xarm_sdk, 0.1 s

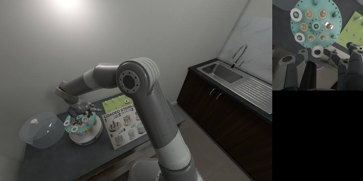R 414 491 261, 6 6 -100, 78 -62 0, 38, tips 0 -32 176, 30 100 174, 0 29 178, -30 109 170. Base. Camera 22 156 905, 71 -1 -70, -2 -100 0
arm.set_servo_cartesian([413.7, 491.4, 261.1, 179.8, -4.9, 51.4])
arm.set_gripper_position(213)
arm.move_thumb(0.0, -32.2, 175.9)
arm.move_index(30.3, 100.5, 173.6)
arm.move_middle(0.0, 29.2, 177.9)
arm.move_ring(-30.3, 108.7, 169.8)
base.move(0.0, 0.0, 0.0)

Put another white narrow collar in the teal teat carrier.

arm.set_servo_cartesian([411.8, 491.8, 257.4, 179.7, -5.1, 51.6])
arm.set_gripper_position(130)
arm.move_thumb(0.0, -26.7, 174.8)
arm.move_index(30.3, 100.1, 173.8)
arm.move_middle(0.0, 22.0, 176.2)
arm.move_ring(-30.3, 110.8, 168.9)
base.move(0.2, 0.0, 0.0)
